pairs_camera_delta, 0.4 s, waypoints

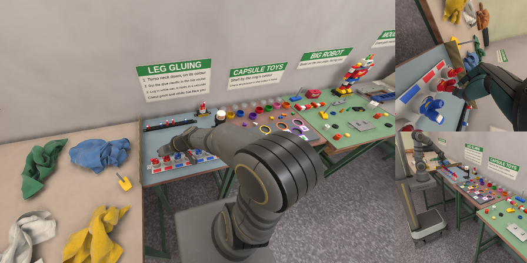R -135 99 654, -11 25 96, -97 17 -16, 0, tips 13 32 104, 13 51 105, 6 37 57. Base. Head -15 48. Camera 1442, 0 -67 -74

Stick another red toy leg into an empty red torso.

position x=+0 y=+1 z=+1 grip=+1 thumb thumb_x=+0 thumb_y=+3 thumb_z=-1 index index_x=+0 index_y=-3 index_z=-1 middle middle_x=+0 middle_y=+0 middle_z=+0 | base forward=+0 left=+0 turn_left=+0.0
